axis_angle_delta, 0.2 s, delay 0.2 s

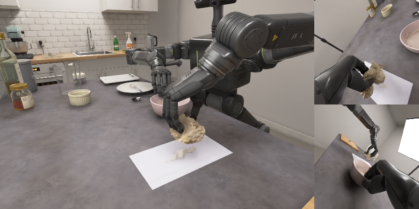R 422 117 952, 21 48 -85, 33 78 53, 0, tips 15 38 124, 20 52 125, 4 53 126, -13 60 121, -27 49 109. L 559 388 983, -1 0 -100, -83 56 1, 13, tips 16 -28 125, 21 -56 126, 4 -56 126, -13 -51 122, -27 -52 109. Camera 808 702 1188, -47 -80 -37, -86 51 -2

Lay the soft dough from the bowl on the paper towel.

right position: 0.0 0.0 0.0; rotation: 0.75 0.57 -0.33 0.1; gripper: 0.0; thumb: 0.1 1.5 -0.5; index: 0.0 -1.0 -0.4; middle: 0.0 -0.6 -0.3; ring: 0.0 -0.1 0.0; little: 0.0 0.1 0.0
left position: 0.4 0.5 -0.7; rotation: 0.38 -0.33 -0.87 0.8; gripper: 0.0; thumb: 0.0 -0.4 -0.1; index: 0.0 0.1 -0.1; middle: 0.0 0.1 -0.1; ring: 0.0 0.1 0.0; little: 0.0 0.1 0.0
